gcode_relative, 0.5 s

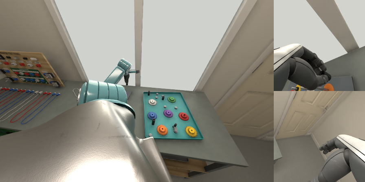R 459 -111 505, 0 0 -100, 100 0 0, 96, tips 15 -12 123, 21 106 124, 4 106 125. L 214 700 124, 0 -1 -100, -10 -100 1, 9, tips 16 -35 124, 24 -59 125, 6 -59 125. Base. Head 71 42. Camera 93 79 577, 24 71 -66, 95 -32 0

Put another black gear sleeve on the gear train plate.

T2 G91 G1 X-107.7 Y57.6 Z-3.8 A0.0 B0.0 C0.0 S0.0
